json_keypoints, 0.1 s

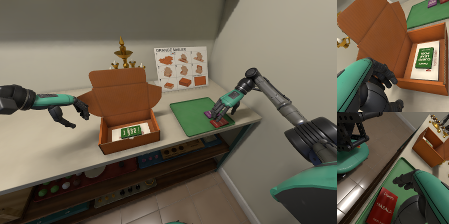R 468 -473 882, -1 0 -100, -13 99 0, 96, tips 15 -12 123, 21 104 125, 4 106 125, -12 107 121, -28 104 102. L 540 167 962, -1 -15 -99, -61 79 -11, 31, tips 15 -24 124, 21 -70 125, 4 -70 125, -12 -71 122, -28 -73 109. Base. Head -19 33. Camera 147 -30 1287, 70 -28 -66, -33 -94 5
{"right": {"points": [468.6, -472.7, 1002.0, 475.4, -530.8, 882.3, 460.1, -415.9, 881.8], "thumb": [14.7, -12.2, 122.7], "index": [21.3, 104.0, 124.8], "middle": [3.9, 106.4, 125.3], "ring": [-12.4, 106.6, 121.2], "little": [-28.3, 104.1, 102.4]}, "left": {"points": [541.5, 185.1, 1080.4, 524.5, 187.3, 958.9, 555.6, 146.9, 964.6], "thumb": [14.6, -23.6, 124.3], "index": [21.1, -69.7, 124.8], "middle": [3.9, -69.9, 125.2], "ring": [-12.5, -70.6, 121.6], "little": [-27.6, -72.7, 109.2]}, "base": [0.0, 0.0, 0.000], "head": [-0.338, 0.580]}

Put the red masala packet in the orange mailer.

{"right": {"points": [469.3, -468.1, 972.4, 475.9, -526.1, 852.6, 460.5, -411.2, 852.2], "thumb": [14.9, -11.8, 122.5], "index": [21.3, 105.9, 124.6], "middle": [4.0, 106.1, 125.2], "ring": [-12.4, 106.2, 121.9], "little": [-28.3, 104.1, 102.5]}, "left": {"points": [541.5, 185.1, 1080.3, 524.6, 187.2, 958.8, 555.5, 147.0, 964.6], "thumb": [14.6, -23.0, 124.3], "index": [21.1, -69.8, 124.8], "middle": [4.0, -70.0, 125.1], "ring": [-12.5, -70.3, 121.6], "little": [-27.9, -73.2, 109.1]}, "base": [0.0, -0.2, 0.000]}
